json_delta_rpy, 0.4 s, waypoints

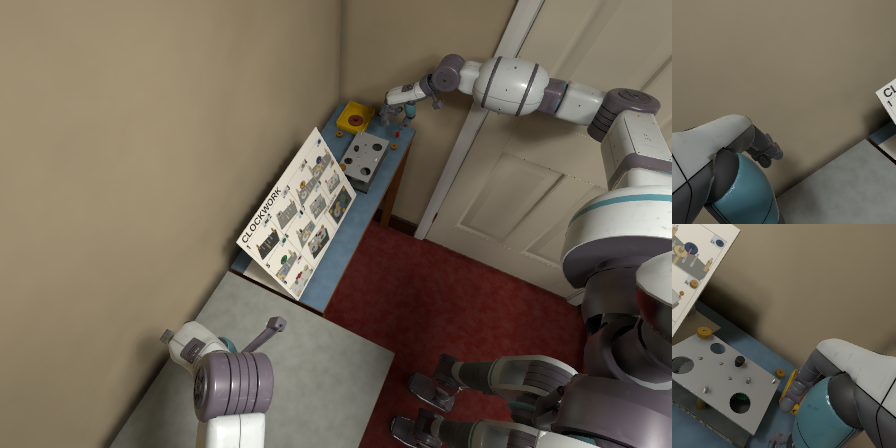R 585 -650 944, 1 5 -100, 99 12 2, 14, tips 21 34 153, 23 83 155, 9 54 93. L 595 249 1149, 0 0 -100, -100 0 0, 119, tips 21 14 152, 30 -130 154, 6 -130 154. Base. Camera 347 257 1897, 21 -43 -88, -88 -47 2

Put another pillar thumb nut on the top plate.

{"right": {"position": {"x": -11.3, "y": -23.8, "z": -93.7}, "rotation": {"roll": -2.5, "pitch": -0.4, "yaw": 3.2}, "index": {"index_x": -0.3, "index_y": -0.1, "index_z": 0.0}, "middle": {"middle_x": -0.8, "middle_y": 0.2, "middle_z": -0.6}}, "left": {"position": {"x": 0.3, "y": 0.0, "z": -0.1}, "thumb": {"thumb_x": 0.0, "thumb_y": -0.1, "thumb_z": 0.0}, "index": {"index_x": 0.0, "index_y": 0.1, "index_z": 0.0}, "middle": {"middle_x": 0.0, "middle_y": 0.1, "middle_z": 0.0}}, "base": {"forward": 0.1, "left": 0.0, "turn_left": 0.0}}
